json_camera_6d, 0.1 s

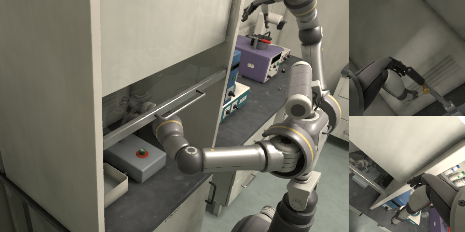R 312 -361 1299, -10 83 54, -79 -40 47, 81, tips 13 -10 103, 18 89 104, 3 90 105, -11 90 102, -24 88 86. L -203 -33 1493, -62 37 70, 54 84 3, 50, tips 13 -8 104, 18 -71 106, 3 -70 105, -10 -71 102, -23 -73 91. Camera 1111, 10 -83 -54
{"right": {"position": [0.312, -0.361, 1.299], "rotation": [-0.604, 0.384, -0.699, -0.791, -0.396, 0.466], "gripper": 0.081, "thumb": [0.013, -0.010, 0.103], "index": [0.018, 0.089, 0.104], "middle": [0.003, 0.090, 0.105], "ring": [-0.011, 0.090, 0.102], "little": [-0.024, 0.088, 0.086]}, "left": {"position": [-0.203, -0.033, 1.493], "rotation": [0.576, -0.396, 0.715, 0.537, 0.843, 0.033], "gripper": 0.050, "thumb": [0.013, -0.008, 0.104], "index": [0.018, -0.071, 0.106], "middle": [0.003, -0.070, 0.105], "ring": [-0.010, -0.071, 0.102], "little": [-0.023, -0.073, 0.091]}}

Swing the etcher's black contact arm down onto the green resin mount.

{"right": {"position": [0.311, -0.361, 1.299], "rotation": [-0.604, 0.384, -0.699, -0.791, -0.396, 0.466], "gripper": 0.081, "thumb": [0.013, -0.010, 0.103], "index": [0.018, 0.089, 0.104], "middle": [0.003, 0.090, 0.105], "ring": [-0.011, 0.090, 0.102], "little": [-0.024, 0.088, 0.086]}, "left": {"position": [-0.185, -0.031, 1.501], "rotation": [0.576, -0.397, 0.715, 0.538, 0.842, 0.034], "gripper": 0.050, "thumb": [0.013, -0.007, 0.105], "index": [0.018, -0.071, 0.106], "middle": [0.004, -0.070, 0.105], "ring": [-0.010, -0.071, 0.102], "little": [-0.023, -0.073, 0.091]}}
